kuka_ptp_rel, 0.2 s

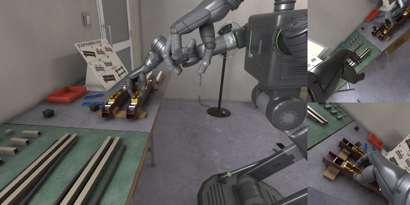R joints 72 3 -67 82 29 -91 66, 557 72 922, 3 2 -100, 100 0 3, 19, tips 16 30 125, 25 64 126, 7 64 125, -10 43 56, -22 42 51. L joints 56 103 -26 122 102 -72 17, 350 401 1105, 0 -1 -100, -98 18 0, 33, tips 15 -23 124, 24 -71 125, 6 -71 125, -10 -40 66, -22 -39 60. Torso joints 267. Base. Camera 364 809 1196, 15 -91 -38, -99 -15 -3

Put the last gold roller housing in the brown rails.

R: PTP_REL {A1 0.00, A2 -0.24, A3 0.52, A4 -1.27, A5 1.20, A6 0.13, A7 -0.94}
R: GRIP(4.0)
L: GRIP(33.7)
